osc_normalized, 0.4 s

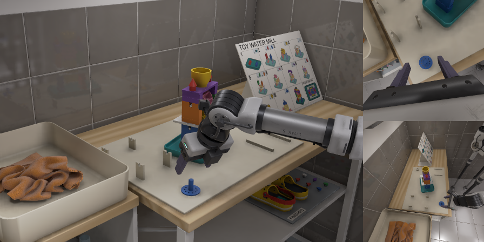R 570 431 88, 50 -21 -84, -39 -92 0, 70. Base. Camera 28 1183 590, 57 -73 -38, -78 -62 2

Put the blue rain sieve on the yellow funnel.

[0.042, -0.014, -0.190, 0.000, 0.000, 0.000, -0.03, 0.000, 0.000, 0.000]
